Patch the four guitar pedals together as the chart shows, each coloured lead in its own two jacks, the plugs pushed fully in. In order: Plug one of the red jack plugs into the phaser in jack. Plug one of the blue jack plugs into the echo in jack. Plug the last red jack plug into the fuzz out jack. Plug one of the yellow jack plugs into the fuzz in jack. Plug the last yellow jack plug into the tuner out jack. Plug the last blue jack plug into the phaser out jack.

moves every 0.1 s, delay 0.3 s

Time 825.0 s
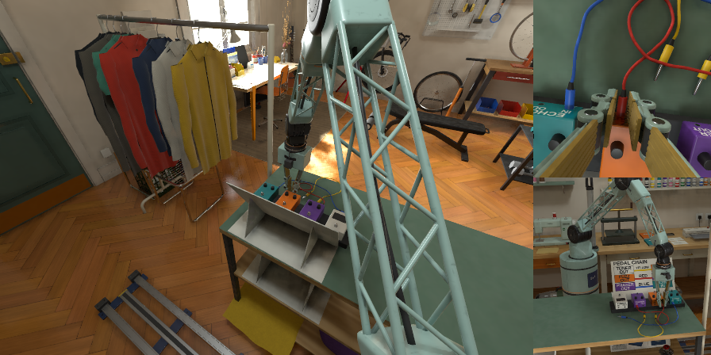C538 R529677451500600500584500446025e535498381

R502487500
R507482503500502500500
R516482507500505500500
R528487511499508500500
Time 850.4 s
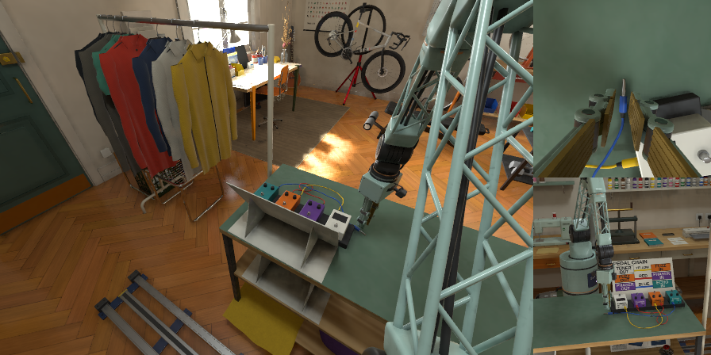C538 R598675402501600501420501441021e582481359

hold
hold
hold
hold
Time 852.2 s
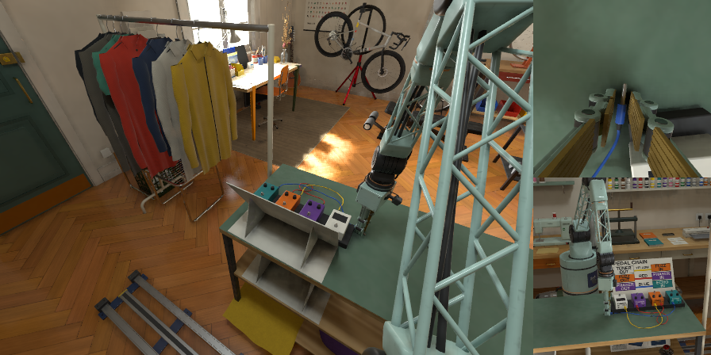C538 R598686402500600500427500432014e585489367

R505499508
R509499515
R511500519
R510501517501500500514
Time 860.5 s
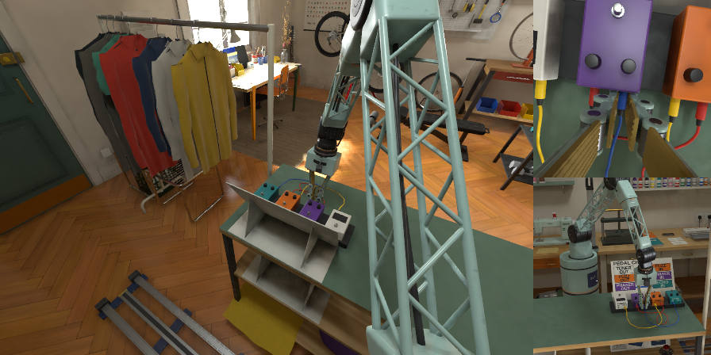C538 R554678436493599488416500554011e554496380

R500500501500501500513
hold
hold
R500498500
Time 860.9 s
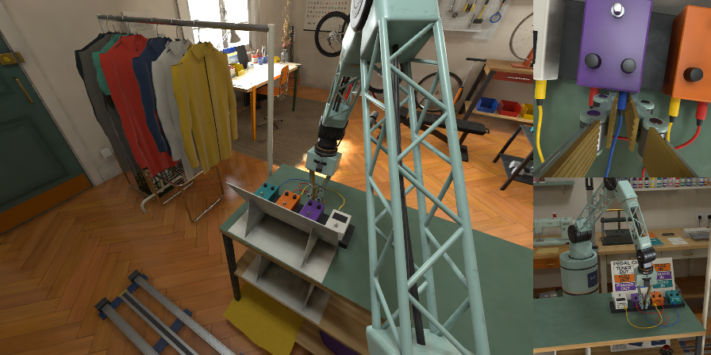C538 R554678436492599488416500554023e554496380

R501491501
R502481502500500500540
R503472505500500500540
R503465509500500500540
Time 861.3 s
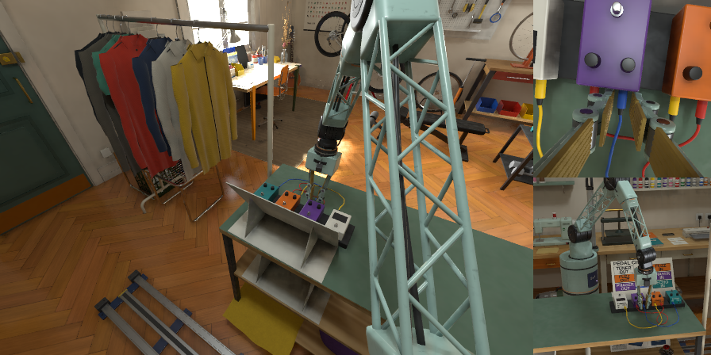C538 R554677436492599488416500555025e555496379

R505461516499500500540
R506460523499500500540
R508461529499500500540
R508465531499500500540
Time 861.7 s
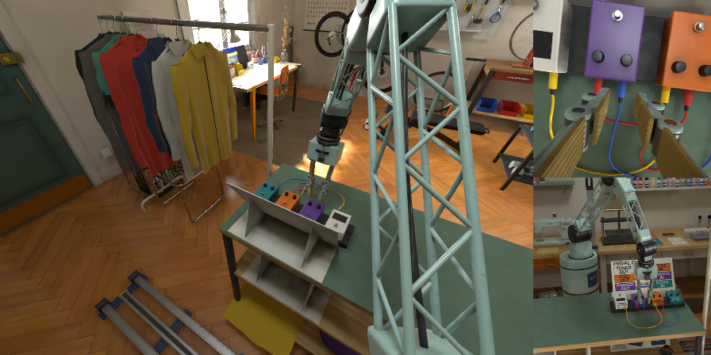C538 R555663440493599489416500555052e555489374

R508468531500500500540
R506472528500500500540
R505477523500500500540
R503485517500500500540
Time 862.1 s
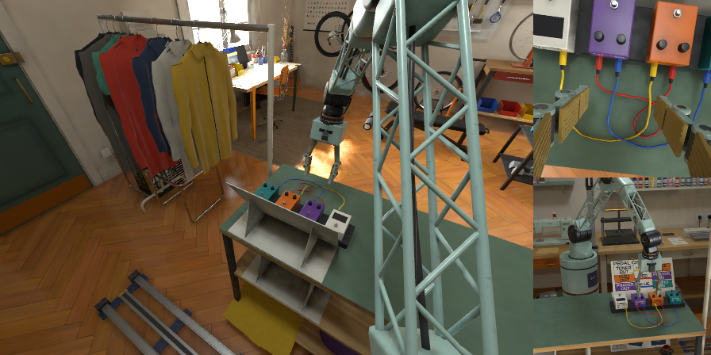C538 R558648452493599488416500555109e556488372

R502493508500500500538
hold
hold
hold
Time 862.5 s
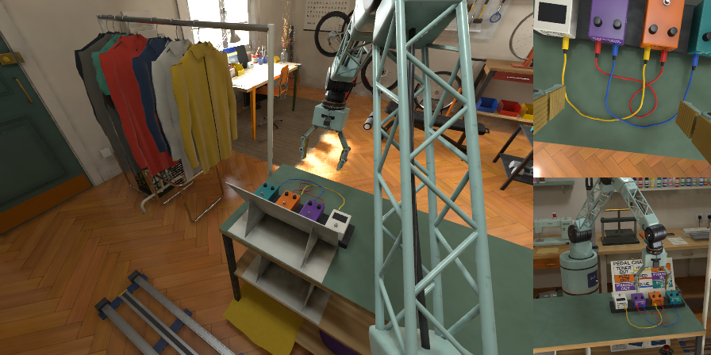C538 R560640459493599488416501555167e557489373

hold
hold
hold
hold
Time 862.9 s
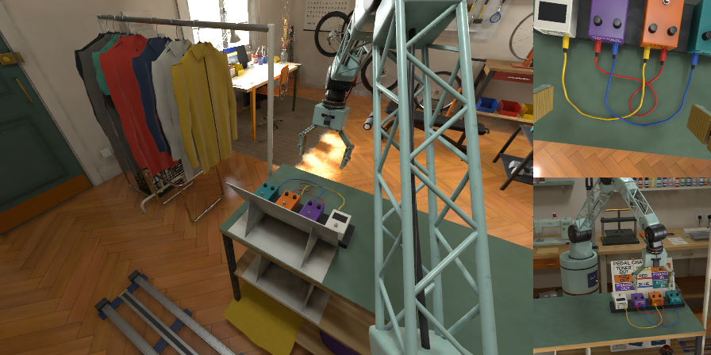C538 R560640459493599488416500555176e557489373

hold
hold
hold
hold
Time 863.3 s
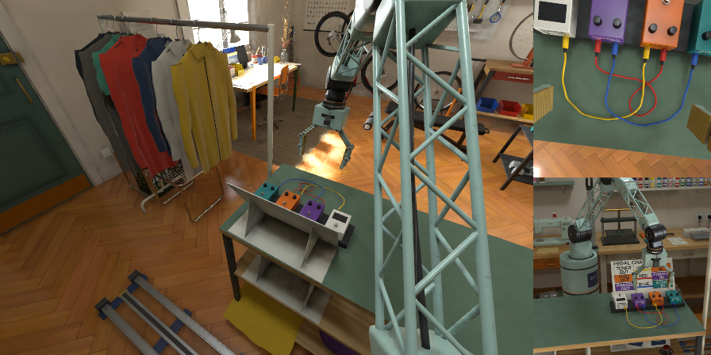C538 R560641459493599488416500555176e557489373

hold
hold
hold
hold
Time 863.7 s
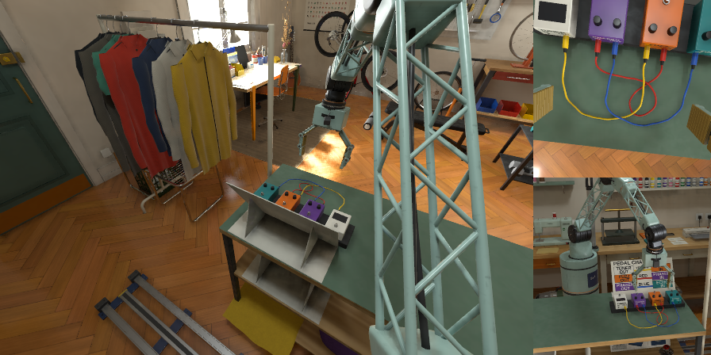C538 R560641459493599488416500555176e557489373

done
